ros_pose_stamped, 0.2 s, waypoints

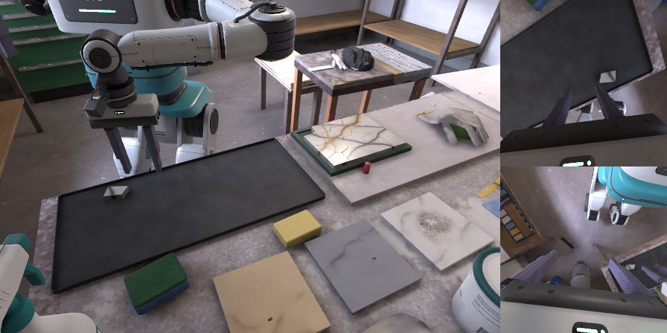R 321 -189 291, 0 0 -100, 0 100 0, 128. L 401 181 73, 0 1 -100, 27 -96 -1, 58. Camera 870 540 508, -75 -17 -64, -21 98 -2
right_pose: {position: {x: 0.3214, y: -0.1886, z: 0.2914}, orientation: {x: 0.000, y: 1.000, z: -0.001, w: 0.000}}
right_gripper: {position: 0.1280}
left_pose: {position: {x: 0.4015, y: 0.1811, z: 0.0734}, orientation: {x: -0.990, y: -0.139, z: 0.001, w: 0.005}}
left_gripper: {position: 0.0582}

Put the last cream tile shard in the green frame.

right_pose: {position: {x: 0.3212, y: -0.1888, z: 0.2914}, orientation: {x: 0.000, y: 1.000, z: 0.000, w: 0.000}}
left_pose: {position: {x: 0.4222, y: 0.1363, z: 0.0612}, orientation: {x: -0.999, y: -0.048, z: -0.002, w: 0.001}}
